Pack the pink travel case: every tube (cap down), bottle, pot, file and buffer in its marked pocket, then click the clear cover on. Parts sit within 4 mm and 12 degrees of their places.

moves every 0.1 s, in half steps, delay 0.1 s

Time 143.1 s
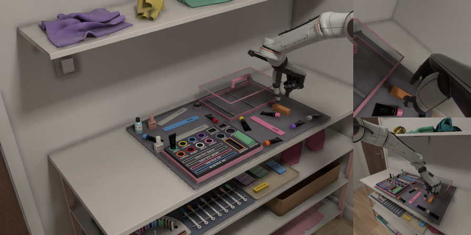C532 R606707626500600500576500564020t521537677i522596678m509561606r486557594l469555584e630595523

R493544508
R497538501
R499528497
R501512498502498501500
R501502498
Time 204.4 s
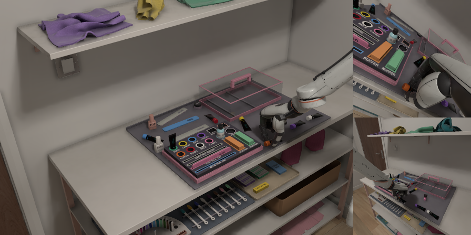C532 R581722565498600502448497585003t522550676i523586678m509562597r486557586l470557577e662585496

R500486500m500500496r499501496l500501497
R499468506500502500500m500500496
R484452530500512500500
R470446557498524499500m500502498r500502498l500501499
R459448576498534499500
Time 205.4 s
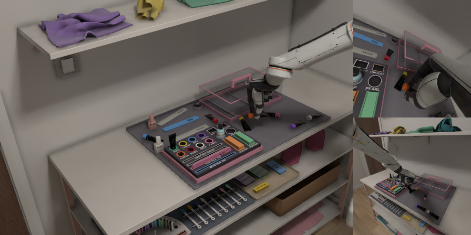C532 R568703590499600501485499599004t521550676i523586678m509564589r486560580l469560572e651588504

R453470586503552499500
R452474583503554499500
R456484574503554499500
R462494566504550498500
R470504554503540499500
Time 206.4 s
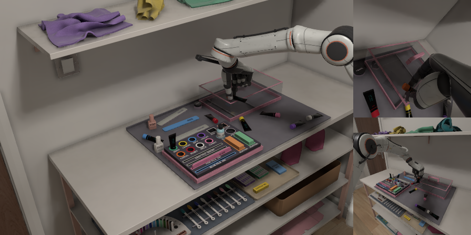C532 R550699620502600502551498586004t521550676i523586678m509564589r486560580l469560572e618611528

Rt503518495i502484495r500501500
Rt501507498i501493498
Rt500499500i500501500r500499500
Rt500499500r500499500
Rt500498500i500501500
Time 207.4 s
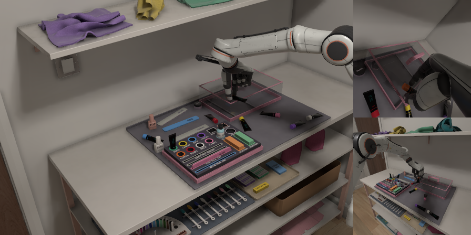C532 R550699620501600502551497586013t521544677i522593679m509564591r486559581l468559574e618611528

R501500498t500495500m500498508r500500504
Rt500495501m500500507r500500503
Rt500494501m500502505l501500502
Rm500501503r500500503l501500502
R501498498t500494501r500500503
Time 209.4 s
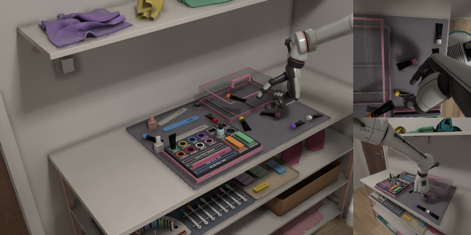C532 R582702608417556505556583497019t521538677i521595678m509562605r486557594l469555585e656590519

R475506492506534529500
R471504494508530526500
R468502495509528524500
R473502495509524520500
R477502495507518516500
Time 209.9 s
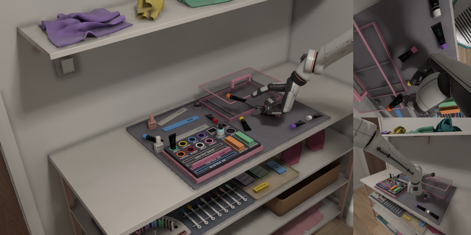C532 R574702608412529537527596488019t521538677i521595678m509562605r486557594l469555585e658588512

R480500495506516513500
R481502496505512510500
R490500497504506505500
hold
R499498497
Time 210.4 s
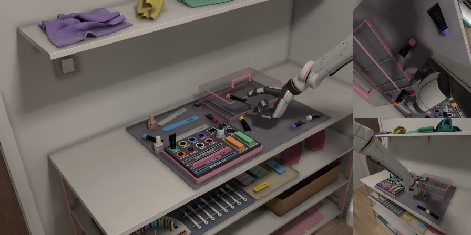C532 R570702609416518551515598491019t521538677i521595678m509562605r486557594l469555585e657588511

hold
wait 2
R499500497
hold
hold
R500498500
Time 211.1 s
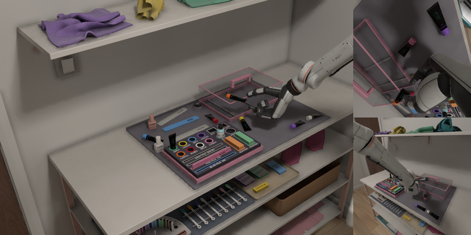C532 R569702608415518550515598491019t521538677i521595678m509562605r486557594l469555585e657588511

hold
Rt500502500
R491498506t500505500i500496500
R476498516500498500500t500505500
R469500521500496500500t500505500i500496500
R469500521500494500500t500505500i500495500
R480500514t500505500
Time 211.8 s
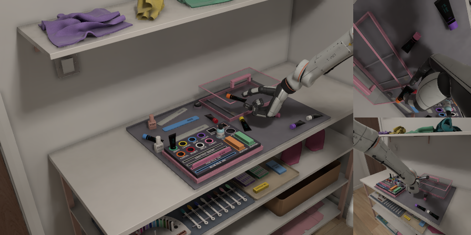C532 R564702612414518548516598491011t521544677i522591678m509562605r486557594l469555585e654589514

R492498505t500505500i500495500
Rt500505500i501495500
Rt500505500i501495500
Rt500505500i501495500
Rt500505500i500495500
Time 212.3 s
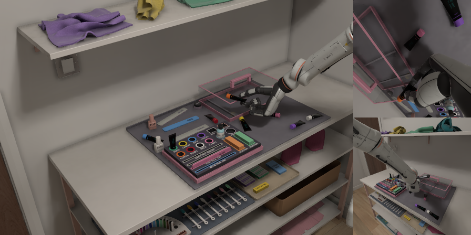C532 R562702613414518547516598491000t522552677i523584678m509562605r486557594l469555585e652590517

Rt500505500i500495500
Rt500505500i501494500
Rt500504498i501495498
Rt501509496i502490496m500500497r499501497l501501497
Rt501515494i502486494m500499495r500500496l501501496
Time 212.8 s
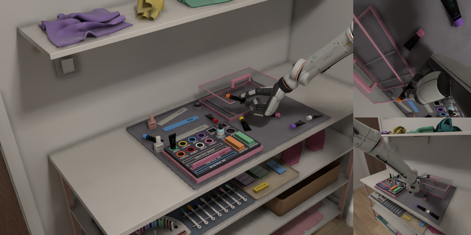C532 R562702613414518547516598491000t521556677i523580678m509562605r486557593l469555585e652590516

Rt501512496i502489496r500500496
Rt501506498i501495498m500500495r500500496l501501496
R501486498m500500495r500500496
R501470498r500501496l500501497
R495462490499492497500m500500496r500501496l500501497
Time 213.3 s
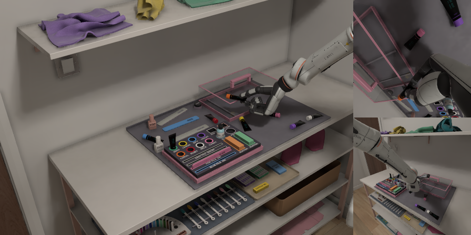C532 R562700613414518547516598492000t522556676i523579678m509562597r486557587l470557578e653590516

R487464478498482492500m500500496r499501496l500501497
R483466474496476488500t501508498i501494499m500500496r499501496l500501497
R478470466496470484500t501510497i501492498m500501497l500501497
R470474454497460477500t501511497i501490497m500501497r500502498
R461478444499450471500t501511496i501488496m500502498r500502498
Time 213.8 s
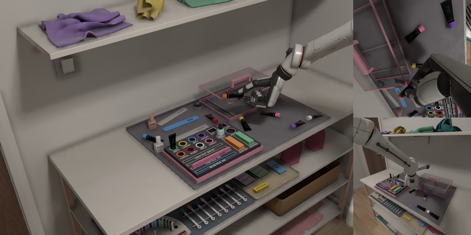C532 R558692605408529528528596494000t522557676i523579678m509562591r486559581l469559574e655588512

R455480440502444466500t502513495i502487495m500501498l500500499
R450480439505440465500t502514495i502486495r499501499
R446484442509438466500
R443490444511438467500i502487495
R439494447516440470500
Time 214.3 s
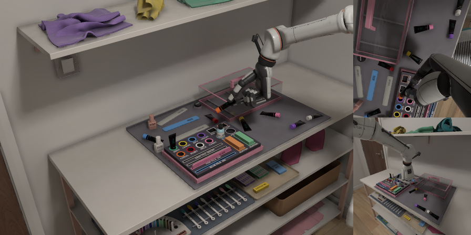C532 R546689587420557483554582520000t522557676i523579678m510564589r485561580l468559572e648591514

R437498450519440472500
R437500453523442474500
R437502453525442478500
R437502453529442483500
R438502451532444486500
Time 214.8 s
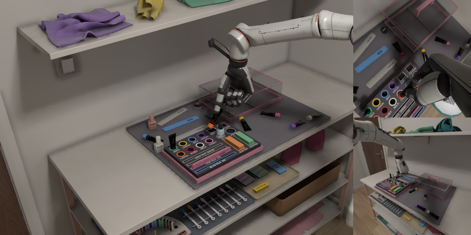C532 R531690573454580462549558565000t522557676i523579678m510564589r485561580l468559572e633597517

R439502449532446489500
R442502449533446492500
R442502449534446497500
R445504448536446503500
R448504447535446507500
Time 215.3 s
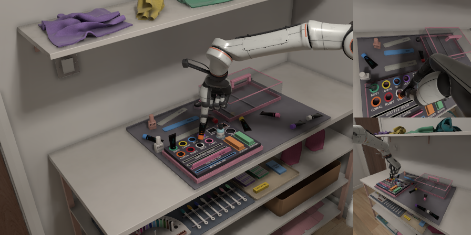C532 R515692561481594473509529595000t522557676i523579678m510564589r485561580l468559572e624600510

R448504447534446509500
R451504449534448513500
R455506452529450518500
R462502458522458518500
R474500470517470515500
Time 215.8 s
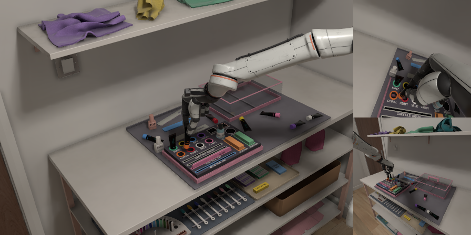C532 R501694548481598494460498592000t522557676i523579678m510564589r485561580l468559572e625597502

R489502484508484510500
hold
hold
Rt502509497i501491497r500501499
Rt502505499i501495499
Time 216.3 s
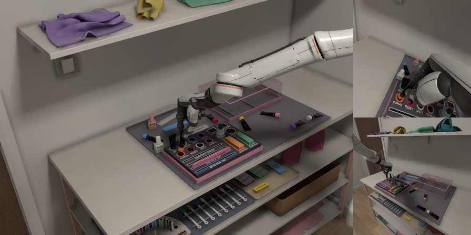C532 R498695545477597497451491586000t522557676i523579678m510564589r485561580l468559572e627596500

Rr500501500
R503496502m500500501r500500501
R505496503t501506498l501500501
hold
hold
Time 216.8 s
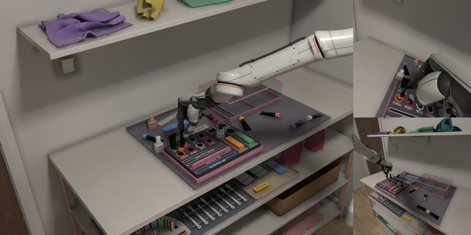C532 R498694546476597497451491587000t522556676i523579678m510564590r486561580l469559573e627596500

hold
R503510502497500505500
R504520505495498509500
R504518505i501493497
R503510502499500502500i501494498
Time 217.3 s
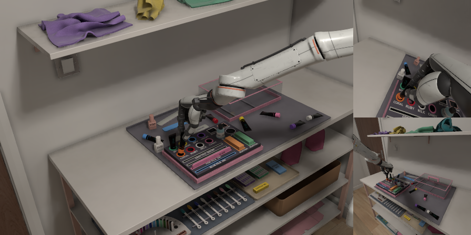C532 R498697546473596494450491586000t522556676i523579678m510564590r486561580l469559573e627596501

R502506501501502498500
R501504503503500495500
R497502501506500490500
R497502498510500487500
R492502493511500486500t501507498
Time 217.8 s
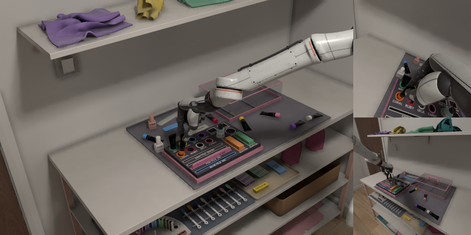C532 R498699547478598497450491586000t522556676i523579678m510564590r486561580l469559573e625597501

R489500491511500486500t501506498
R488504488511500486500
R488506488510500487500
R492508493505500491500
R498510496502500497500t501507498i501493497
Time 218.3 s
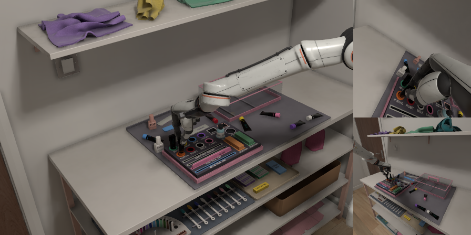C532 R495701545491599507449489585000t522556676i523579678m510564590r486561580l469559573e618602499

R501510498t501506499i500494498
R503510499
R503506502t501506498
R503502502
hold
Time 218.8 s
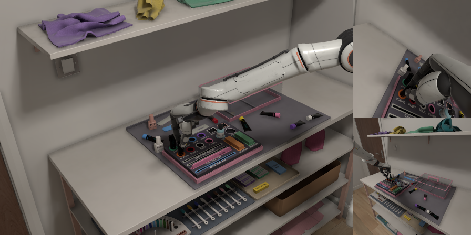C532 R495704544492599507449489585000t522557676i523580678m510564590r486561580l469559573e616603499

hold
Rt501504499i501496499
Rt500501500i500499500
Rt500499500i500501500
Rt500499500i500501500
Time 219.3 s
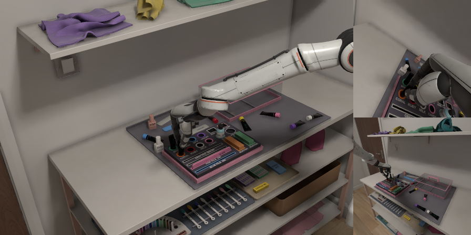C532 R495704544492599507449489585000t522556677i523580678m510564590r486561580l469559573e616603499

Rt500498500i500502500
Rt500498500i499503500
Rt500496500m500500502r500499501l500499501
Rt500496500m500501505r500500504l501498505
Ri500501500m499498509r500497508l500499505
